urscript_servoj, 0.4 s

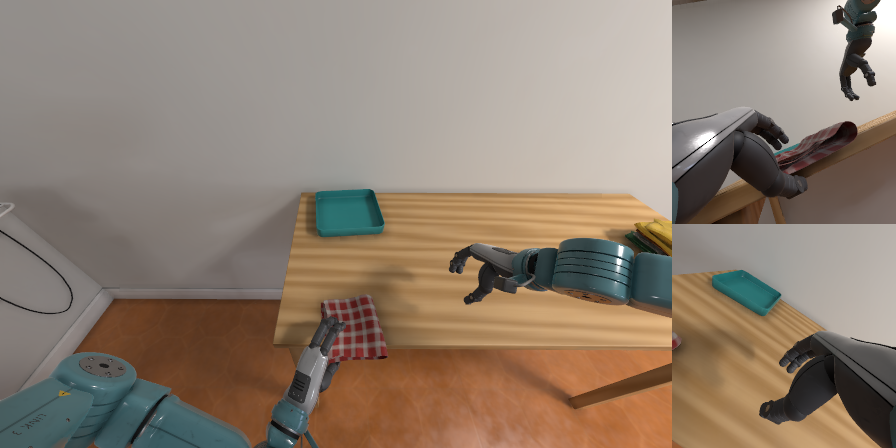R joints 100 76 -109 130 44 -49 76, 460 -269 93, 0 21 -98, 100 -1 0, 59, tips 15 10 125, 21 84 125, 4 84 125. L joints 48 25 -118 106 -74 -87 128, 371 -5 8, 72 -50 -49, -56 1 -83, 55, tips 15 -12 124, 21 -82 125, 4 -82 125. Torso joints 251. Base. Head 0 43. Camera 174 0 531, 73 0 -68, 0 -100 0
servoj([1.7388, 1.3312, -1.9080, 2.2705, 0.7713, -0.8544, 1.3317]) # right
rq_move(97) # right
set_thumb([0.015, 0.010, 0.125]) # right
set_index([0.021, 0.084, 0.125]) # right
set_middle([0.004, 0.084, 0.125]) # right
servoj([0.8406, 0.4419, -2.0650, 1.8567, -1.2861, -1.5194, 2.2349]) # left
rq_move(109) # left
set_thumb([0.015, -0.012, 0.124]) # left
set_index([0.021, -0.082, 0.125]) # left
set_middle([0.004, -0.082, 0.125]) # left
set_torso([0.251])
set_base([0.000, 0.000, 0.0000])
set_head([0.0013, 0.7518])

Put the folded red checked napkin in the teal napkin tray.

servoj([0.8618, 0.4427, -2.0810, 1.8880, -1.2725, -1.5369, 2.2179]) # left
set_thumb([0.015, -0.011, 0.124]) # left
set_middle([0.004, -0.081, 0.125]) # left
